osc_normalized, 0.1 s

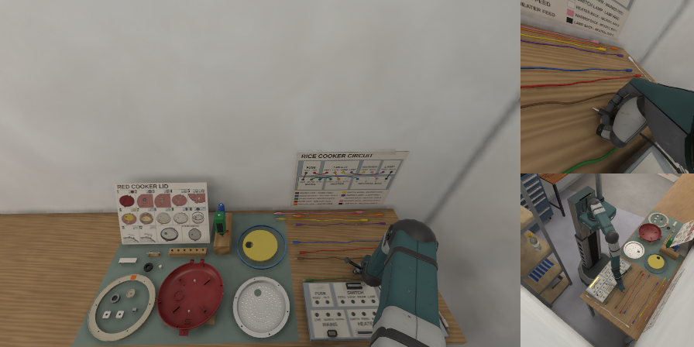R 589 -195 -2, 18 20 -96, 74 -68 0, 1, tips 17 34 106, 18 57 108, 7 43 69. Base. Camera 24 182 1026, 74 8 -66, 10 -99 0

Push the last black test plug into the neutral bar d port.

[0.002, 0.002, -0.001, 0.049, -0.059, -0.079, 1.00, 0.000, 0.000, 0.000, 0.000, 0.000, 0.000, 0.000, 0.000, 0.000, 0.000, 0.000, 0.000]
